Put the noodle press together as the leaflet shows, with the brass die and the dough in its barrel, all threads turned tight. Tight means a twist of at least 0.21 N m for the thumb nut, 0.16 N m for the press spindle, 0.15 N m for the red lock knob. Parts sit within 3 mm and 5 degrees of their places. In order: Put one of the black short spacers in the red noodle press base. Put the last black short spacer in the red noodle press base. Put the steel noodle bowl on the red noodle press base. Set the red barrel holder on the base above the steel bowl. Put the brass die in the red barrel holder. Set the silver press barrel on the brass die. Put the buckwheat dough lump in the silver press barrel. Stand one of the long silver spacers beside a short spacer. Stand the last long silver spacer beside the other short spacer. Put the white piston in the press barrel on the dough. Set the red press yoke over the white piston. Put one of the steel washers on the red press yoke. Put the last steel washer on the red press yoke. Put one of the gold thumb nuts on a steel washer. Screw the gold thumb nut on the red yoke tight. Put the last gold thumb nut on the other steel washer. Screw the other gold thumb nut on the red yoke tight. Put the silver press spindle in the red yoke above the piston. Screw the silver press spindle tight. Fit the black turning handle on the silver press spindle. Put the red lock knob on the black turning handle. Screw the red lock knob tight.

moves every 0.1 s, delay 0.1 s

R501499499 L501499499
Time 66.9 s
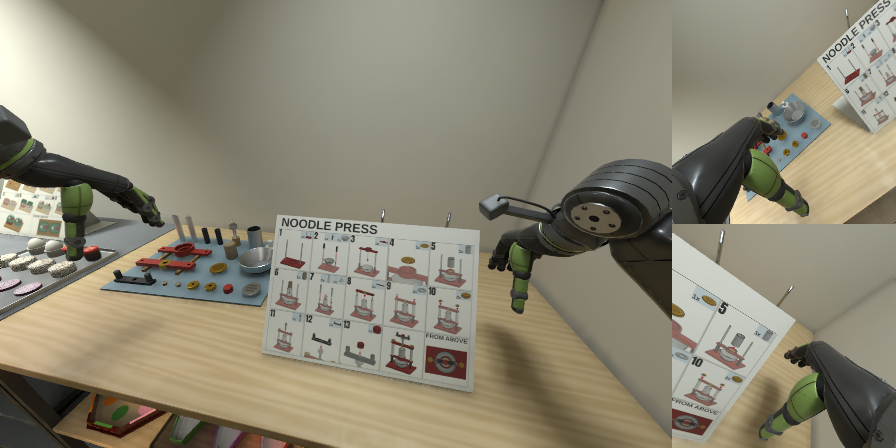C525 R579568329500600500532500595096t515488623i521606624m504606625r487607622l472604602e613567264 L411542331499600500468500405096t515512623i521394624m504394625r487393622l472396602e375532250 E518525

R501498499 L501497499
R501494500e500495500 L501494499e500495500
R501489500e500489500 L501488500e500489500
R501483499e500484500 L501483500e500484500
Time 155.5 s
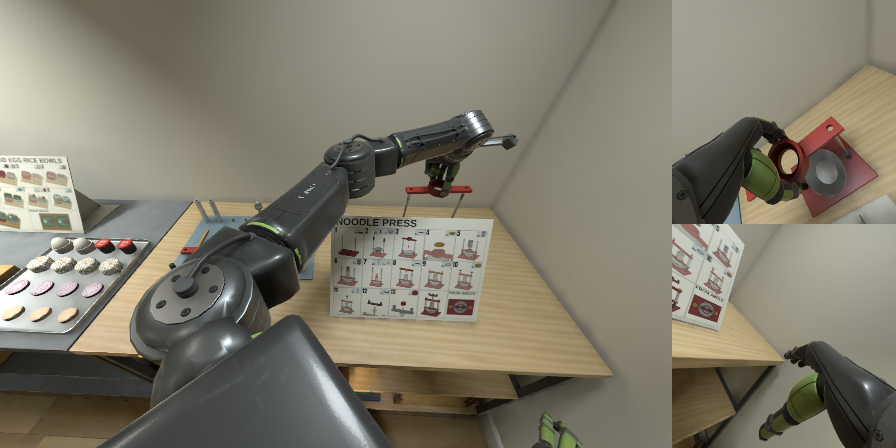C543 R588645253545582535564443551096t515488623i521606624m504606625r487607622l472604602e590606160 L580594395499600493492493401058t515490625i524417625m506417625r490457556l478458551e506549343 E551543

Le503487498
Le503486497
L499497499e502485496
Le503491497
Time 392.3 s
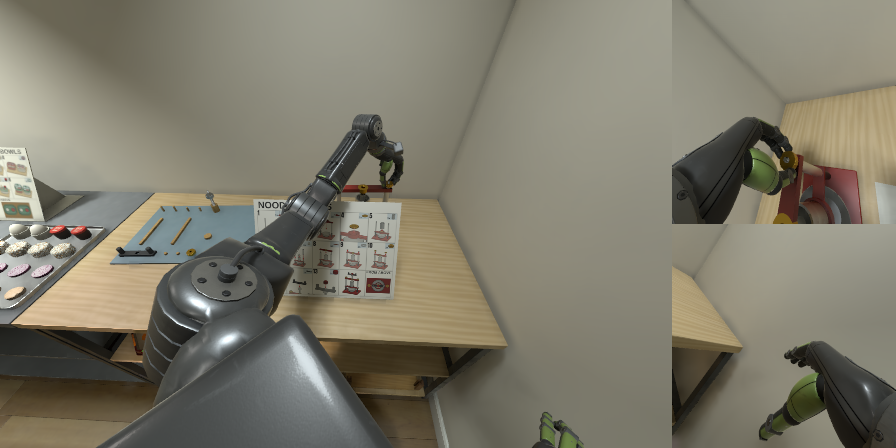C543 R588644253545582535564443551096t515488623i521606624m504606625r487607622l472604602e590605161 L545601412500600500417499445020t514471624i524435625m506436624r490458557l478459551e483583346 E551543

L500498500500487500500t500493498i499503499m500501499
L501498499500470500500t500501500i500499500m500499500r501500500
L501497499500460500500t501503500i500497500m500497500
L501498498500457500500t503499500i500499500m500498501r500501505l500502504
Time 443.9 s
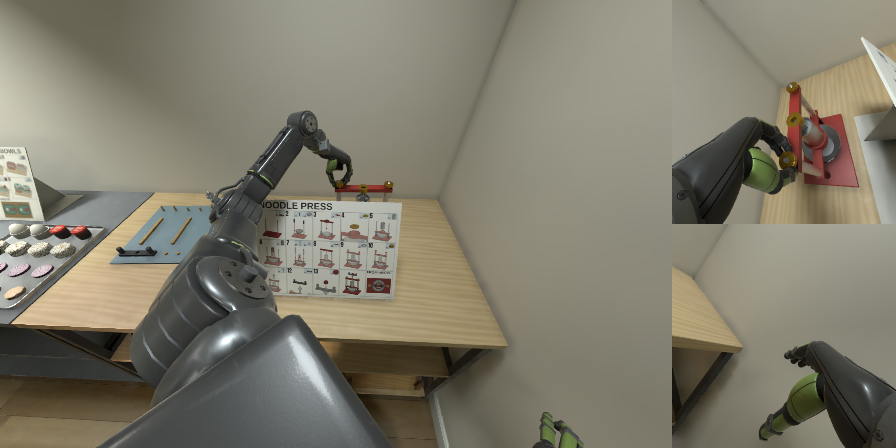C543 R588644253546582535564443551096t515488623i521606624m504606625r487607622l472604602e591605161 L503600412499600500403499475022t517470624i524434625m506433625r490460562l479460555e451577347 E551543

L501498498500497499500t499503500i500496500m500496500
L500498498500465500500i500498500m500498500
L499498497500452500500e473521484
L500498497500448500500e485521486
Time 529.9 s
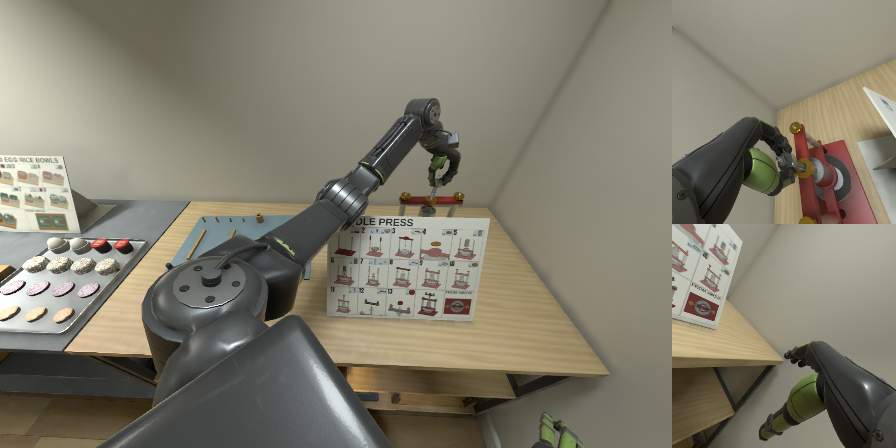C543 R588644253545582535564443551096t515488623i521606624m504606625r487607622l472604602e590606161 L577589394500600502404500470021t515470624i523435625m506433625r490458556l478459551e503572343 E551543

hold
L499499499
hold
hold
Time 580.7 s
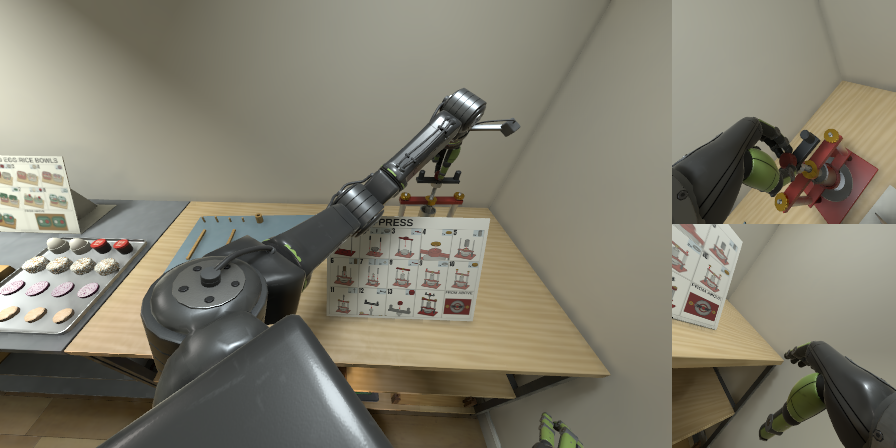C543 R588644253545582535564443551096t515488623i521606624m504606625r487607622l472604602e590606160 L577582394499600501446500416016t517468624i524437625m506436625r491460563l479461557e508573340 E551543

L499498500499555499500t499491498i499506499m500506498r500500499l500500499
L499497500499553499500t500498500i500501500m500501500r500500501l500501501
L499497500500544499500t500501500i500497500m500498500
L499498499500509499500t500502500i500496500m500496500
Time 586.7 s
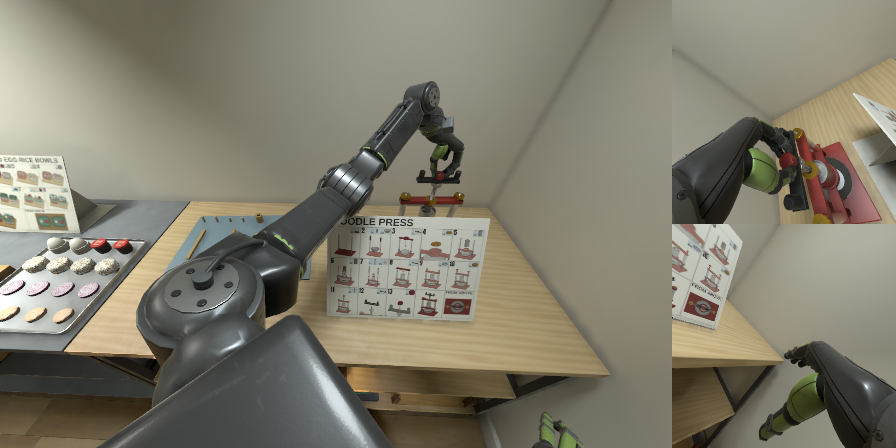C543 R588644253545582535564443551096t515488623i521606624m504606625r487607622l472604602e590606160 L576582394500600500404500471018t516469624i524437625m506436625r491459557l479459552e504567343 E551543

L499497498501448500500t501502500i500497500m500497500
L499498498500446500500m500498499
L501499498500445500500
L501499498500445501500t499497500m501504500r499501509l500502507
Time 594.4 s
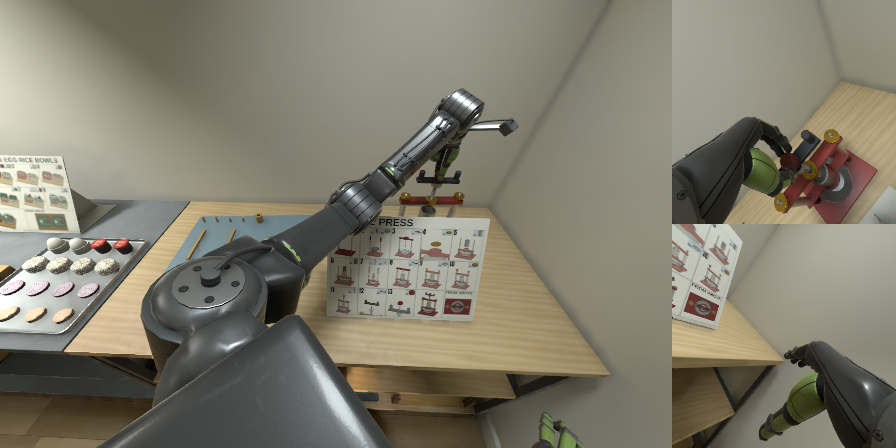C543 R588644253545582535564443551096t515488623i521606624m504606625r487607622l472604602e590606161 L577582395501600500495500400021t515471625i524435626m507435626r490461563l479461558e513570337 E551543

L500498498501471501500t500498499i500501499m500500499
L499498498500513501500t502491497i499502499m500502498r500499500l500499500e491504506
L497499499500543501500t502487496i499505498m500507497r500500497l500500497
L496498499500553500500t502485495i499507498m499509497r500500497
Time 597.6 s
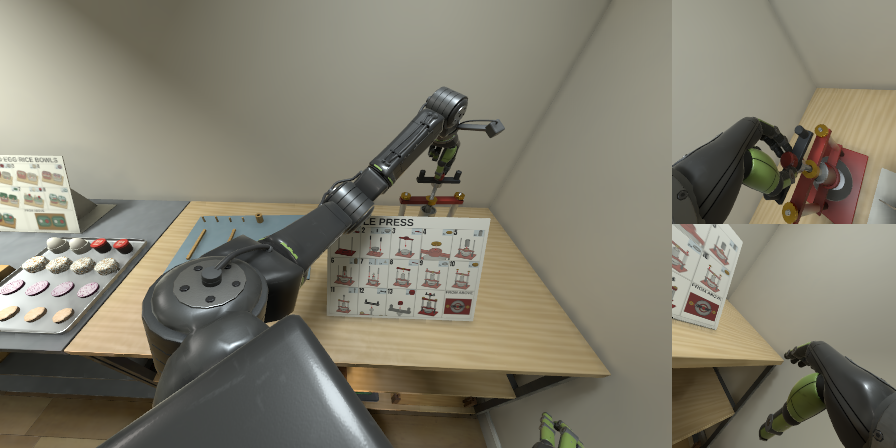C543 R588644253545582535564443551096t515488623i521606624m504606625r487607622l472604602e590606161 L577582394500600500457500410022t516471624i523433625m506433625r490460563l479461557e509573340 E551543

L500498499500446501500
L500498499501456501500t499500500i500503500m500501500
L499498498501495501500t501497500i500499500m500501500
L498498498500533501500t502491498i500502499m500504498r500500498l500500499
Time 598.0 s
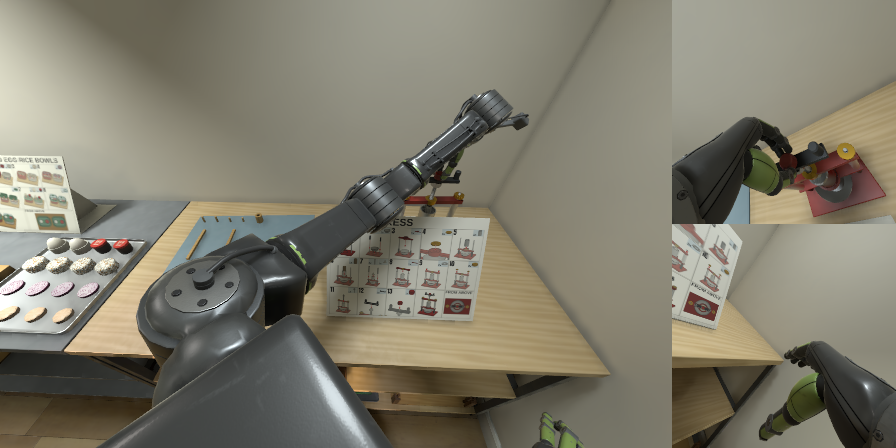C543 R587644253545582535564443551096t515488623i521606624m504606625r487607622l472604602e589606161 L576582395500600500506500400021t515470624i524435625m506434626r490460566l479461559e517567335 E551543

L497498499500551500500t501486496i499506498m500509497r500500497l500500497
L498498500500555499500t500489496m500507497l501500497e470512515
L498498500500555500500t499488496i499507498m500508497r500500497
L499498500500555500500t499490497i499505499m500506498l500500499
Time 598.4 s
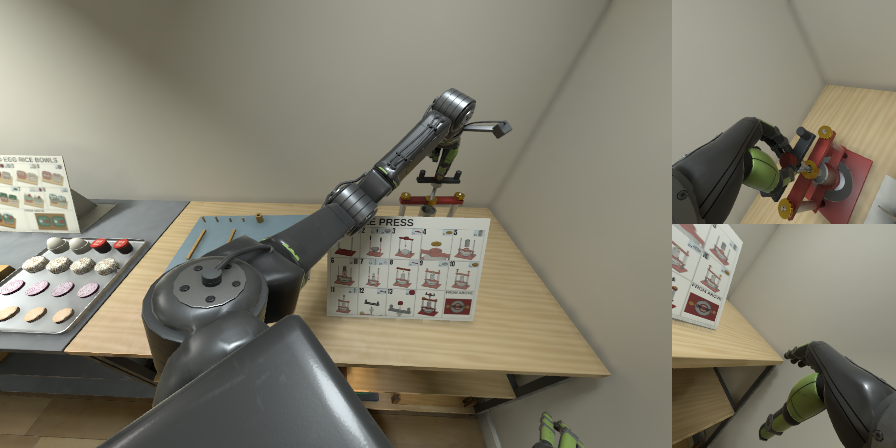C543 R588644253545582535564443551096t515488623i521606624m504606625r487607622l472604602e590606160 L576582394499600500433500426017t517468623i524436625m506435625r491460563l479461556e506573341 E551543

L500497500500553499500t500497499i500502499m500502499r500500501
L499497500499548499500t500501500i500498500m500499500l500500501
L499497499499518499500t500502500i500497500m500497500l500500501
L500498498500479499500
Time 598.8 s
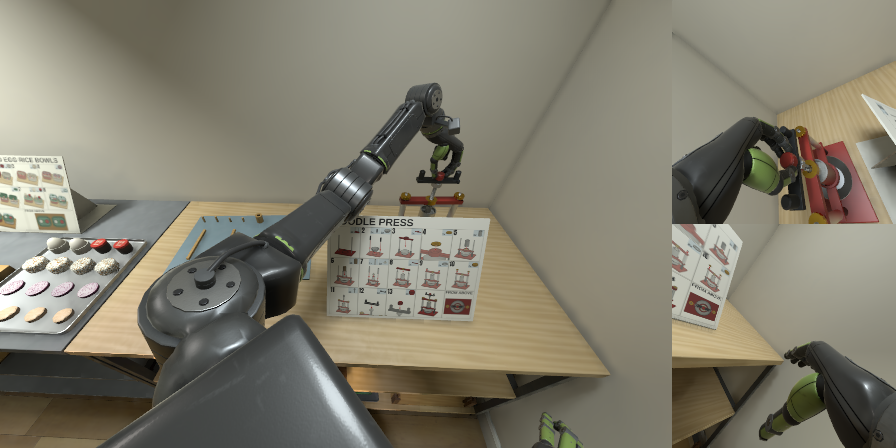C543 R588644253545582535564443551096t515488623i521606624m504606625r487607622l472604602e590606160 L576582395500600500403500475021t517470624i524434625m506434625r491460564l479461557e505566343 E551543

L500499498500456500500
L500499498500448500500i500501500
L500498498500445500500
L501499498500444500500
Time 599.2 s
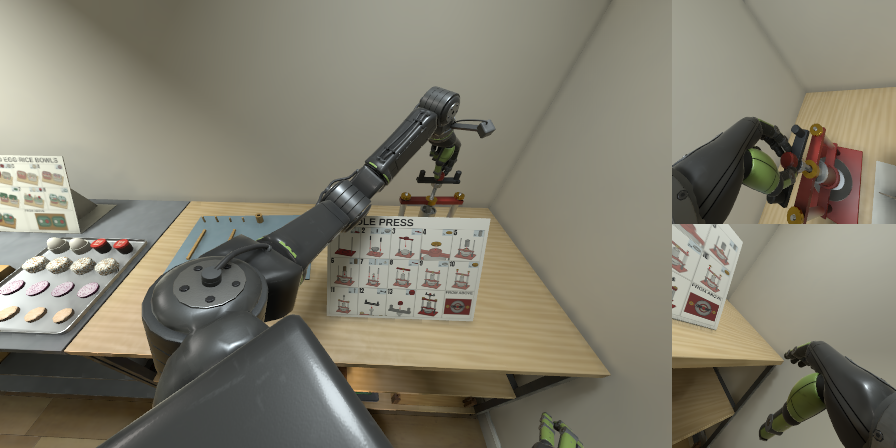C543 R588644253545582535564443551096t515488623i521606624m504606625r487607622l472604602e590606161 L576582394500600500444500417023t517471624i524434625m506433625r491460564l479461557e507573341 E551543

L501499499500445501500t498498501i500503501m500505500r500500502l500500503
L500499499500446501500i500498501
L499498498501466501500t499501500i500499500m500502500
L499498498501508501500t501495498i500502499m500501499l501500500
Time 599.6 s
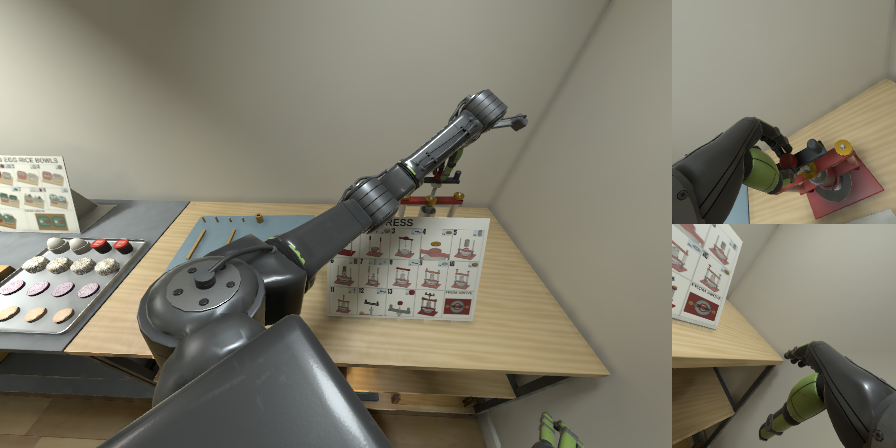C543 R588644253545582535564443551096t515488623i521606624m504606625r487607622l472604602e590606161 L577582395501600500511500401022t515471625i524434626m507434626r491460566l478461560e518566335 E551543

L498498499500541501500t501489496i499506498m499505497r500500498l501500497
L496499500500553500500t501485495i499508498m499508496r500500497
L497498500500555500500t500488496i499506498m500507497
L498498500500555500500t500487496i499506498r500500497l500500498
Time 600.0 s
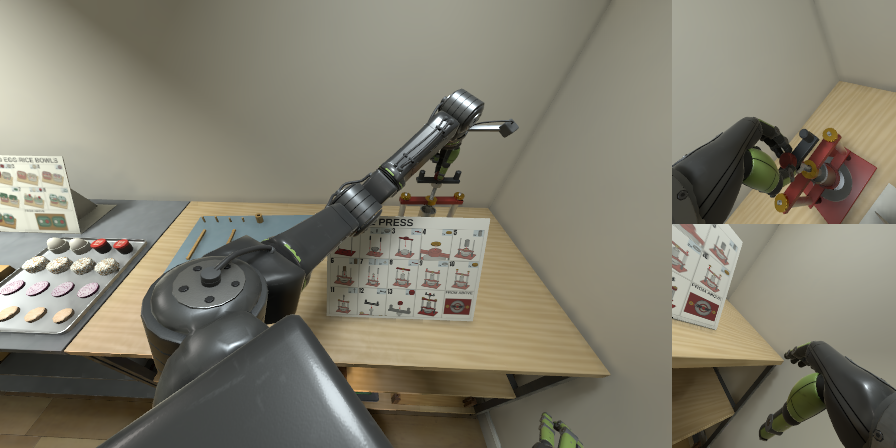C543 R588644253545582535564443551096t515488623i521606624m504606625r487607622l472604602e590606160 L577582394499600500444500417017t516468623i524436625m506435625r491460563l479461557e508573340 E551543

L499498500500549499500l500500498
L499497500500535498500r499500497l500500498
L499497500500523499500t499487496i499506499r499500497l500499498
L500498499500517500500
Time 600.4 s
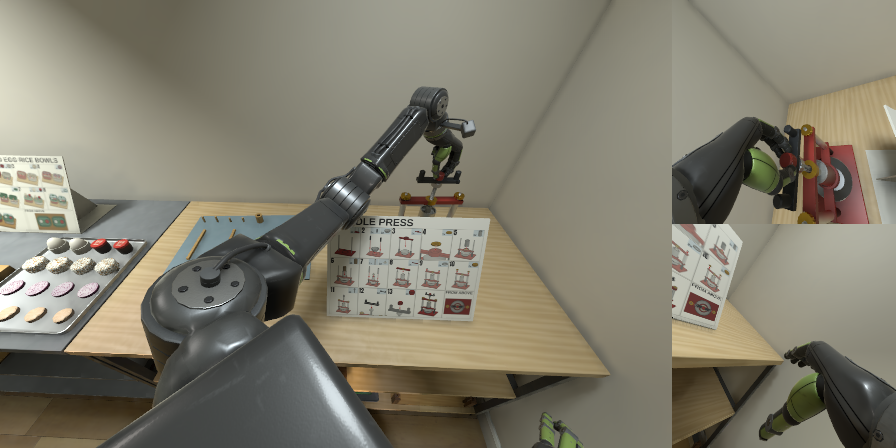C543 R588644253545582535564443551096t515488623i521606624m504606625r487607622l472604602e590606160 L576582394500600500409500460017t517468623i523436625m506435625r490460560l479460554e504570343 E551543

L500498499500512499500r500499498l500499498
L500497499500506499500
Lt498489496i499505498r500499498l500499498
L500498499t499487496i499506498r500499499
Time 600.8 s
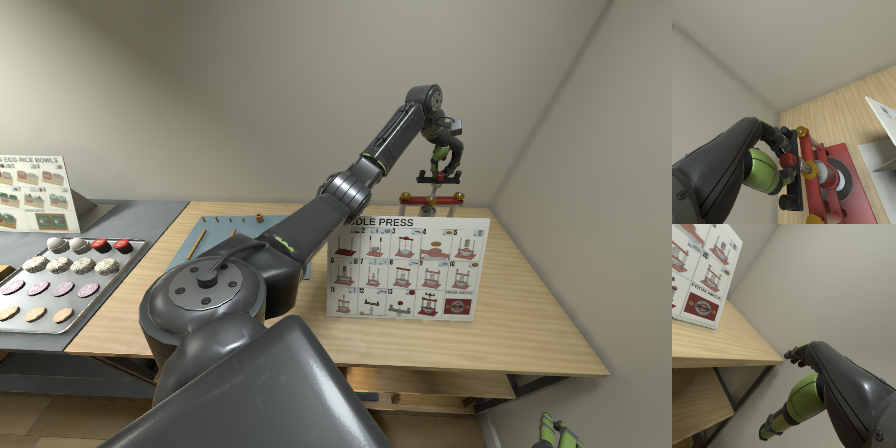C543 R588644253545582535564443551096t515488623i521606624m504606625r487607622l472604602e590606160 L576582394500600500404500471017t516468623i523437625m506435625r490459557l478459552e505568343 E551543

Lr500499499
L500498499500492500500t499492498i500503499m500504499
L500498499500473500500t500499500i500501500m500501500r500501500
L500498499500457500500t500501500i500498500m500498500l500500501
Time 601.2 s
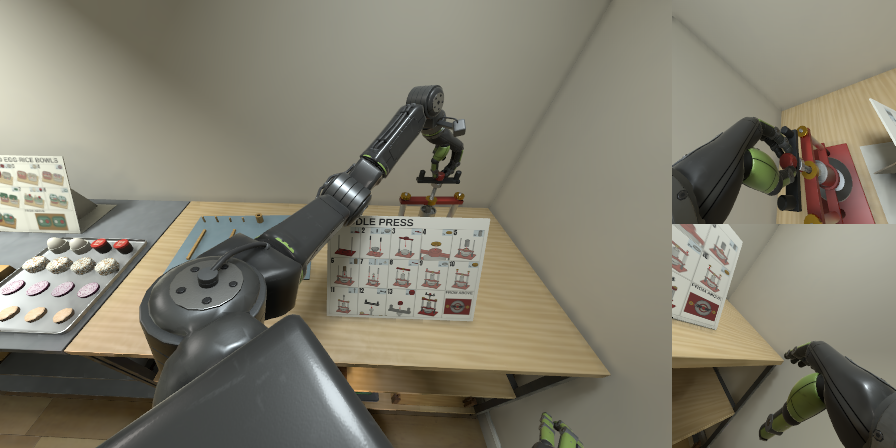C543 R588644253545582535564443551096t515488623i521606624m504606625r487607622l472604602e590606161 L577582394500600500411500454018t515469624i524437625m506435625r490459557l478458551e505571342 E551543

L500498499500451500500t501501500i500497500e506507495
L499499499500450501500
L499499499500450501500i500499500
L500499498500451500500t499501501i500503501m500504501r500500509l501503508
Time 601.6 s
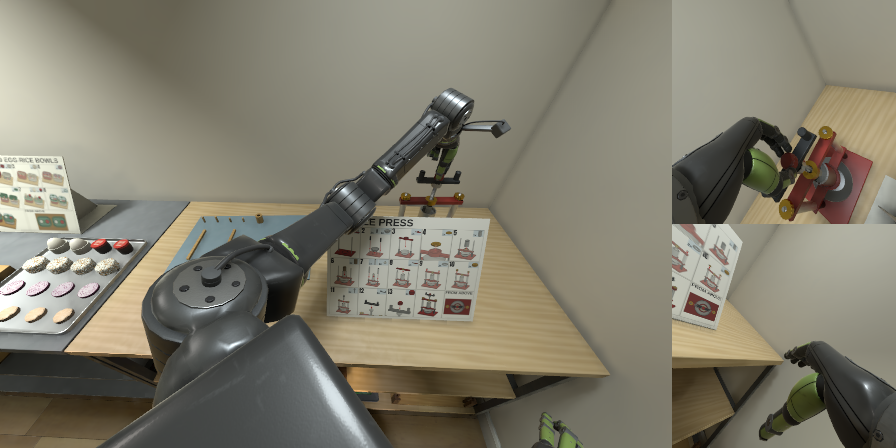C543 R588644253545582535564443551096t515488623i521606624m504606625r487607622l472604602e590606161 L577582395501600500475500403022t516471624i524434625m506434625r490460557l478459553e510572339 E551543

L501499498500451501500
L500499498500466501500i500504500m500504500
L499499498501505501500t501494498i500501499m500502498l500500501
L497500498500538501500t501487496i499503498m500506496r500499498l501499498
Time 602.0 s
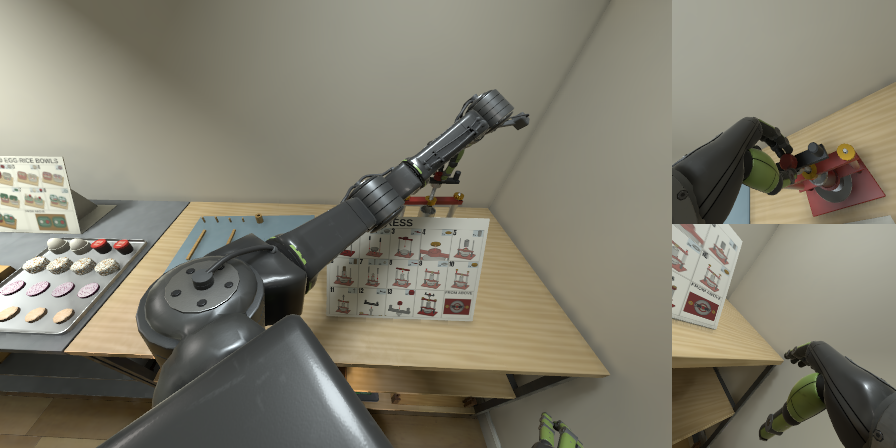C543 R587645253545582535564443551096t515488623i521606624m504606625r487607622l472604602e589606161 L576582395500600501495501400019t516470624i524437625m506435626r490460566l479461560e516567335 E551543

L496500499499552500500t502483495i499506498m500508496r500500497
L497499499500555500500t500486496r500500497l501500497
L498498499500556500500i499507498m499509497r500500497l500500497
L499498500500555499500t499491498i499505499m500506498r500500499l500500499
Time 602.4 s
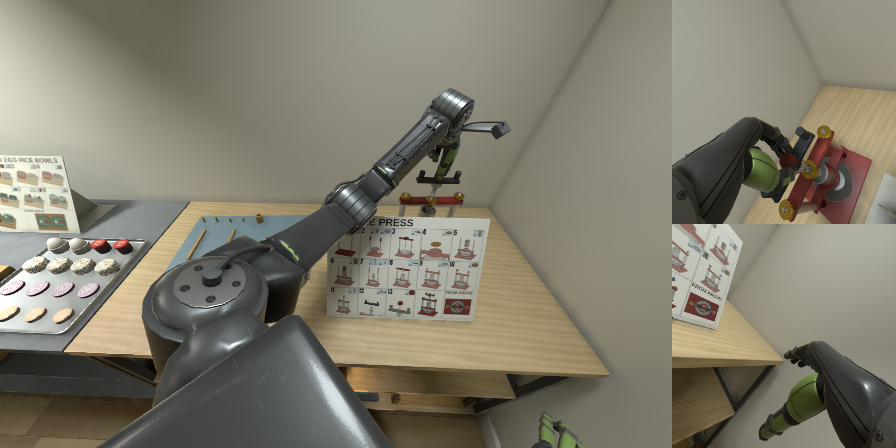C543 R588644253545582535564443551096t515488623i521606624m504606625r487607622l472604602e590606160 L577582394499600500430500428017t517468624i524437625m506435625r490460562l479461556e506573341 E551543

L499499500499553499500t500498500i500501500m500501500r500500501l500500501
L499498500500544499500t500501500i500498500m501498500
L499499499500509499500t500502500i500497500m500497500
L499499499500471500500l500500501
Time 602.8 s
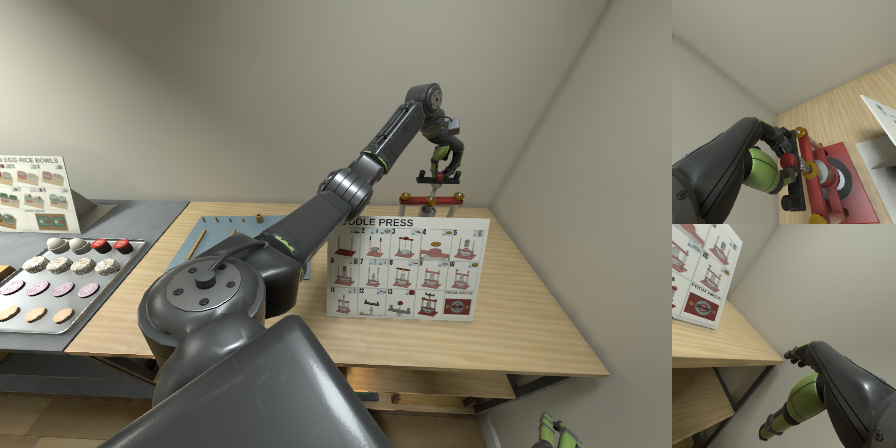C543 R588644253545582535564443551096t515488623i521606624m504606625r487607622l472604602e590606160 L576582394500600500406500466022t517471624i524435625m507433625r490460563l479461557e505567343 E551543

L499500499500452500500t499500499m500499500
L500499498500446500500
L501499498500445500500
L501499498500445500500t498499501i500503500m500504500r500500503l500500502
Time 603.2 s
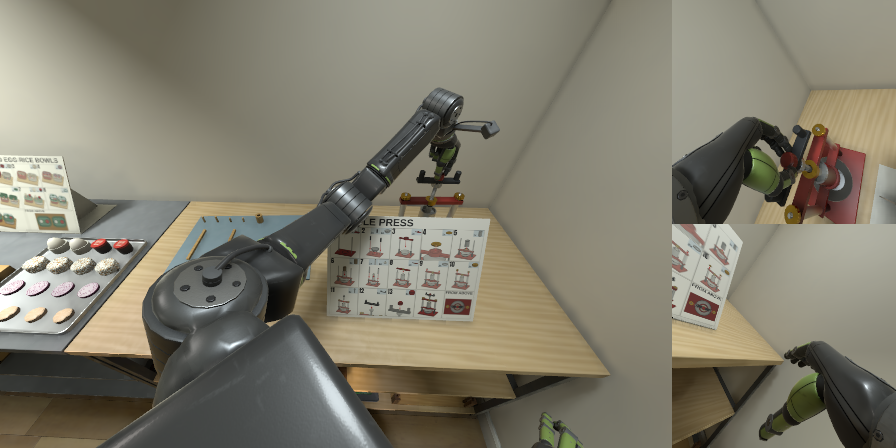C543 R588644253545582535564443551096t515488623i521606624m504606625r487607622l472604602e590606161 L577582395500600500459500409023t516471624i524434625m507433625r490460563l479461558e508573340 E551543

L500499498500445501500t498498501i500504500m500505500
L500498499500448501500t499497501i500504500m500505500
L499498499501479501500t500497499i499501500m500502499e514484494
L498498498500520501500t502490497i499503499m499505498r500500497l500500497
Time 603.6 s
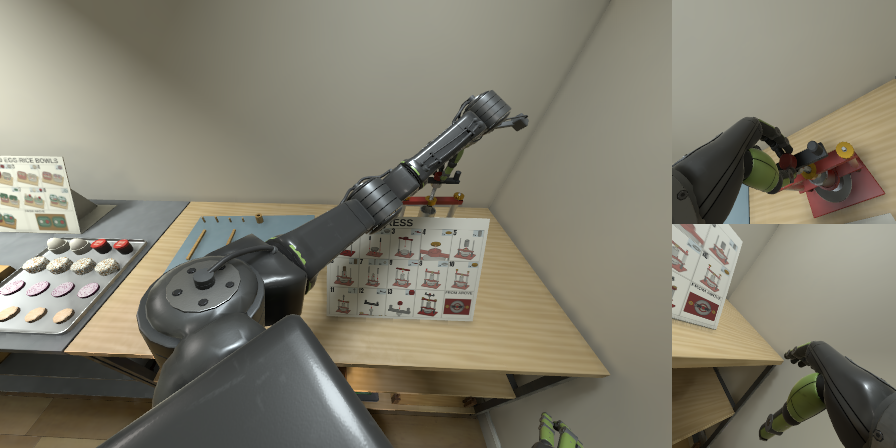C543 R587644253545582535564443551096t515488623i521606624m504606625r487607622l472604602e589606161 L577582395500600501510501401020t514470625i524436626m507434626r490460566l479461560e517566335 E551543

L497499499499546500500t502485495i499506498m499509496l501500497
L497498499500554500500r500500497
L498498499500555500500t500485495i499509497m500510496r500500497l501499498
L499498500500556499500t499486496m500509497l500500498
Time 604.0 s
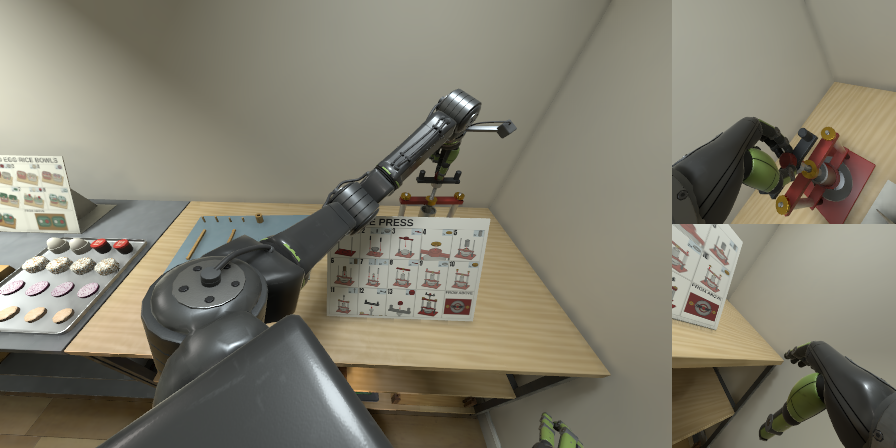C543 R588644253545582535564443551096t515488623i521606624m504606625r487607622l472604602e590606160 L577582394499600500440500420016t517468624i524437625m506436625r490460562l479460556e506573341 E551543

L499497500500554499500t499493498i499504499m500504498r500500499l500500499
L499497500500552499500t500500499i500499500m500499500r500500502l500501501
L499497499500532499500t500502500i500497500m500497500r500500502l500500502
L500497499500492499500t500502500i500496500m500496500
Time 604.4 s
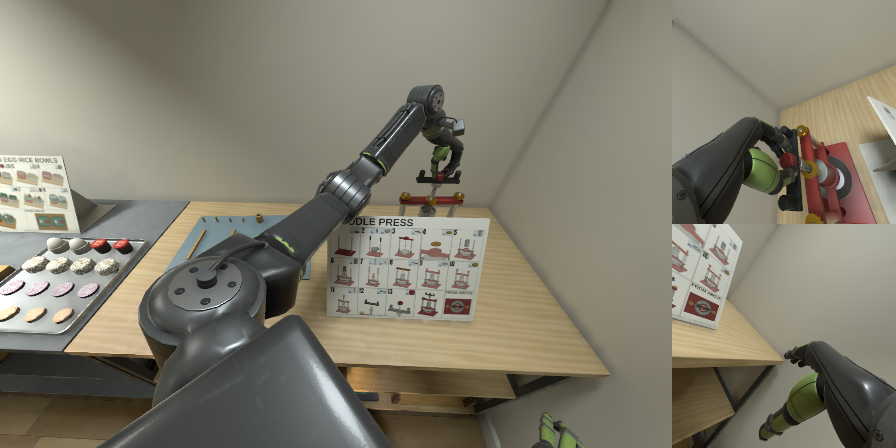C543 R588644253545582535564443551096t515488623i521606624m504606625r487607622l472604602e590606160 L576582395500600501403500476020t517470624i524435625m506435625r491460563l479461556e505566343 E551543

L500498498500461500500
L500499498500449500500
L500499498500446500500
L501499498500445500500t499502500r500500502l500500501
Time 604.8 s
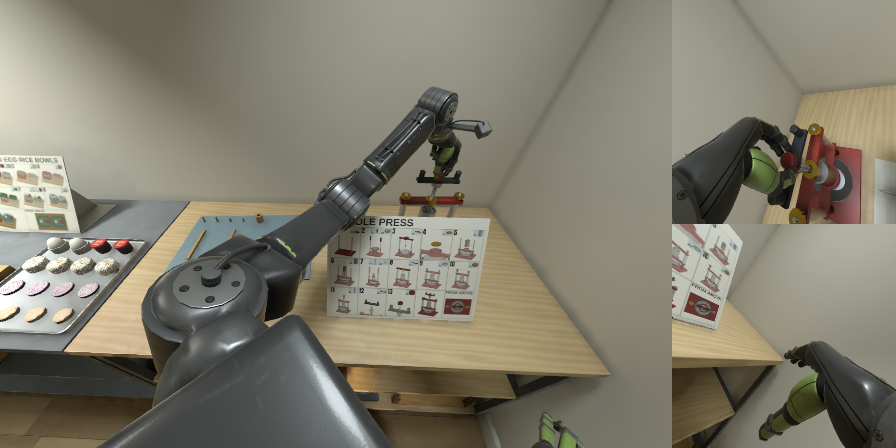C543 R588644253545582535564443551096t515488623i521606624m504606625r487607622l472604602e590606161 L576582394500600500440500420024t517471624i524433625m506432625r491460563l479461557e506573341 E551543

L501499498500445500500t498497500i500504500m500505500r500500503l500500502
L500498499500446501500
L499498499500456501500i500504500m500505500
L499498498501495501500i499500500m500501499
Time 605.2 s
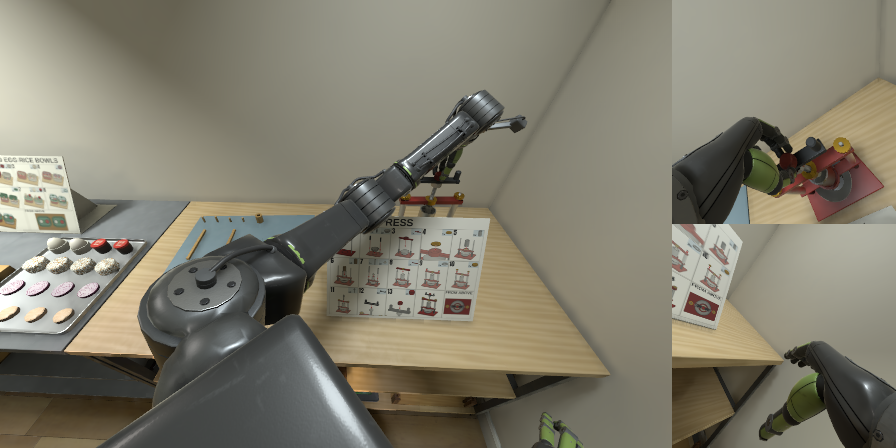C543 R588644253545582535564443551096t515488623i521606624m504606625r487607622l472604602e590606161 L577582395501600500511500401020t515470624i524436625m506435626r491460566l479461559e518566335 E551543

L498498499501533501500t502491498i499503499m500504498r499500498l500500498
L497499499500551500500t502487496i499506498m500507496r500500497
L497498499500555500500t501490497m500506498r500500497l501500497
L498498500500556500500t500489496r500500497
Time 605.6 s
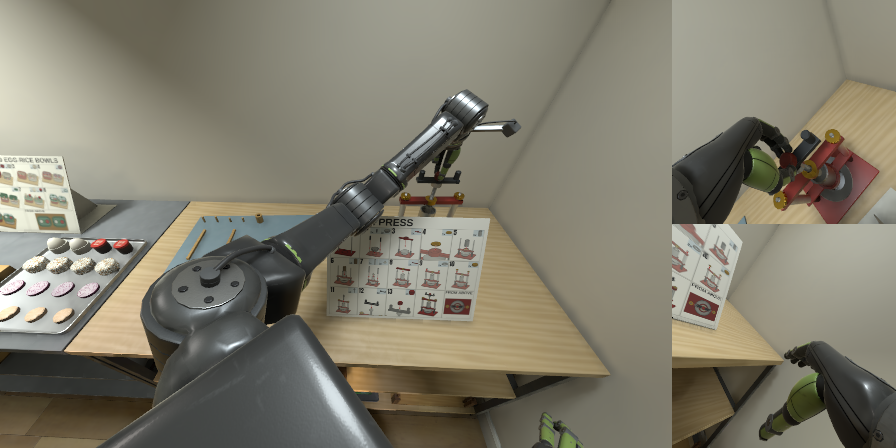C543 R588644253545582535564443551096t515488623i521606624m504606625r487607622l472604602e590606160 L577582394499600501450500413017t517468624i524436625m506435625r490460563l479460557e508573340 E551543

L499498500500553499500t499488496i499507498m500507497r500500497l501499498
L500497499500540499500t499487496r500500497l500499498
L500497499500526499500t499486496i499508498m500508497r500500497l500500498
L500497499499518499500l500500498
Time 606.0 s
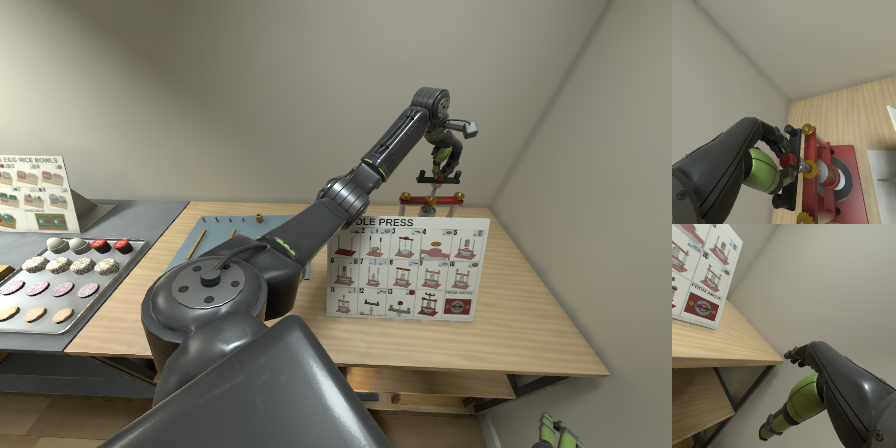C543 R588644253545582535564443551096t515488623i521606624m504606625r487607622l472604602e590606160 L576582394500600501409500458017t517468624i524437625m506436625r490460559l479460554e504570343 E551543

L500497499500513499500t499485495r500499498l500499498
L500497499500508500500
hold
Lr499499499l500499499
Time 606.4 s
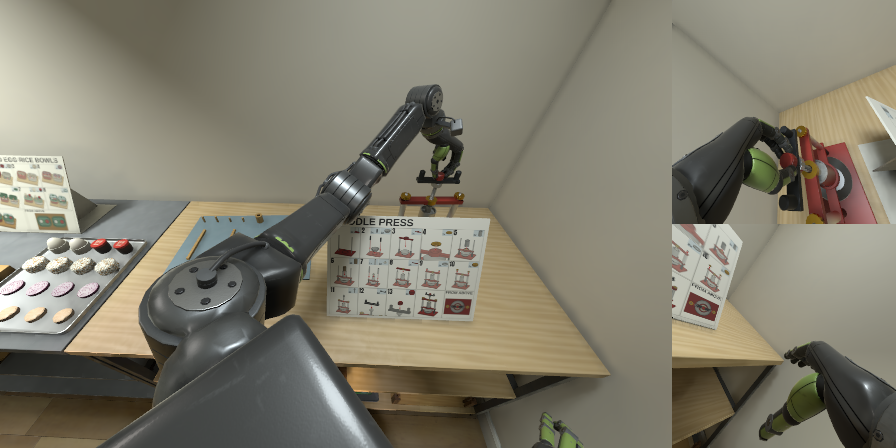C543 R588644253545582535564443551096t515488623i521606624m504606625r487607622l472604602e590606160 L576582395500600500404500470017t517469624i524437625m506436625r490459558l479459552e505567343 E551543

hold
L499498498500496499500t499488497i499505499m500505498r500499499
L499498498500479500500t500496499i500502499m500502499r501500500l500501500
L500498498500461500500t500501500i500499500m500499500l500501501
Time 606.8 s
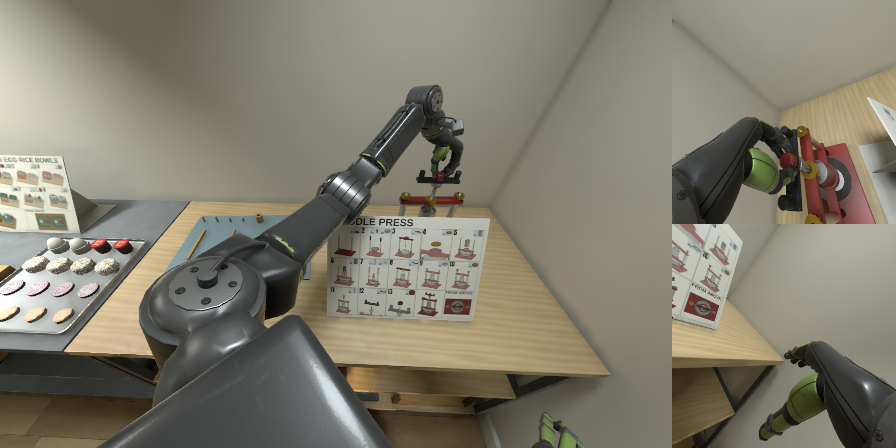C543 R588644253545582535564443551096t515488623i521606624m504606625r487607622l472604602e590606160 L576582394500600500409500458018t516469624i524437625m506436625r490458557l478458551e504570343 E551543

L500498498500452500500t501503500i500497500m500497500r500501501
L500498498500451500500i500497500
L500499498500451501500
L500500499500450501500t499497500i499504500m500505500r500501509l501502507
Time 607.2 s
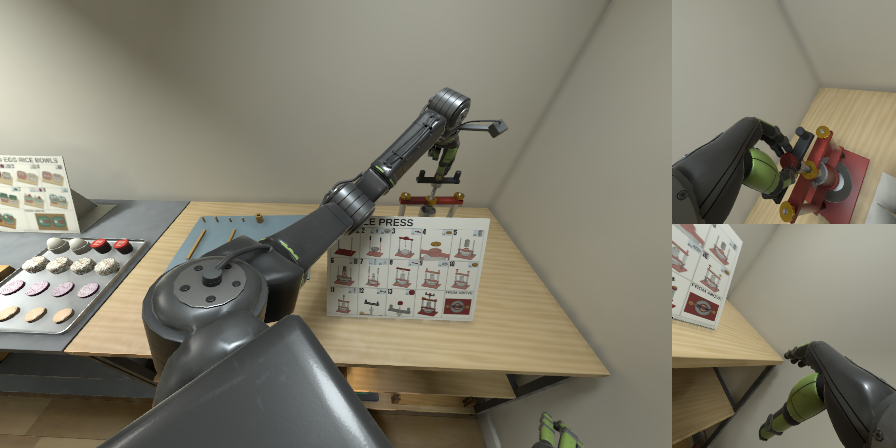C543 R588644253545582535564443551096t515488623i521606624m504606625r487607622l472604602e590606161 L577582394501600500469500405023t517472624i524434625m506433625r490459558l478459553e509573339 E551543

L499500499500450501500t499496499i499502500m500502499r500501508
L499499499500457501500t499490498i499504499m500504498r499500503l501501503
L498499498500493502500t501485496i499506498m500507497r500500497l500500498
L498499498500531501500t502485495i499507498r500500497l501500497
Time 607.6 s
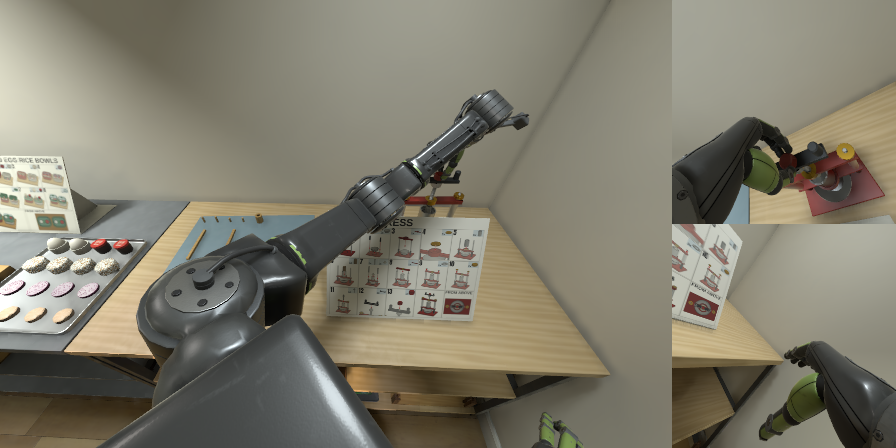C543 R587644253545582535564443551096t515488623i521606624m504606625r487607622l472604602e589606161 L576582394500600500508500400018t515468624i524436625m506434625r490460563l479461557e517567335 E551543

L497499500500550500500i499508498m500510497r500500497l501499498
L497499500500554500500t501487496r500500497l501499498
L498499499500555500500m500508497l500500498e475504513
L499499499500555499500t499489497i499506498m500506498r500500498l500500498
